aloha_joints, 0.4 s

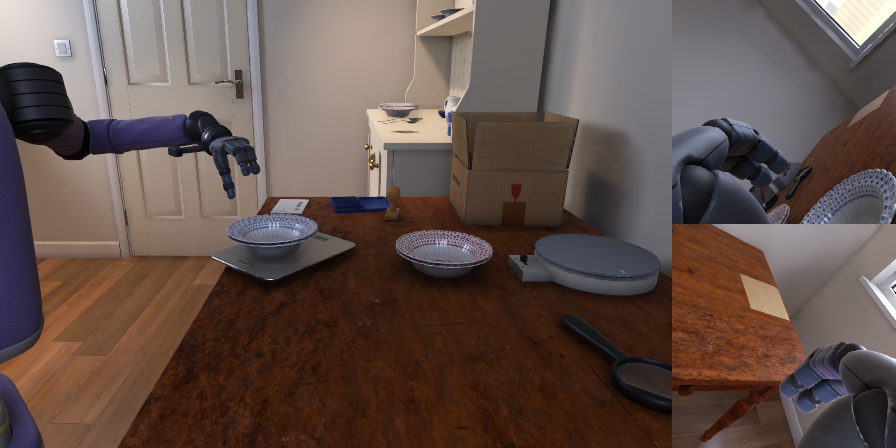R joints 140 1 -84 105 -89 96 -75, 407 73 291, 0 0 -100, 100 0 0, 83, tips 17 -11 104, 26 92 107, 7 92 107. L joints -58 18 80 123 -45 47 114, 235 548 129, 61 -5 -79, -79 6 -61, 83, tips 17 12 104, 26 -91 107, 7 -91 107. Torso joints 193. Camera 1003 59 331, -69 66 -31, 69 72 0
[-1.013, 0.319, 1.398, 2.155, -0.778, 0.820, 1.991, 1.00, 0.017, 0.012, 0.104, 0.026, -0.091, 0.107, 0.007, -0.091, 0.107, 2.451, 0.011, -1.468, 1.836, -1.548, 1.671, -1.317, 1.00, 0.017, -0.011, 0.104, 0.026, 0.092, 0.107, 0.007, 0.092, 0.107, 0.193]

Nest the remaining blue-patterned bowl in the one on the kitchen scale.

[-1.064, 0.349, 1.610, 2.182, -0.864, 0.942, 2.246, 1.00, 0.017, 0.011, 0.104, 0.026, -0.092, 0.107, 0.007, -0.091, 0.106, 2.454, 0.011, -1.466, 1.834, -1.546, 1.673, -1.319, 1.00, 0.017, -0.011, 0.104, 0.026, 0.092, 0.107, 0.007, 0.092, 0.107, 0.192]
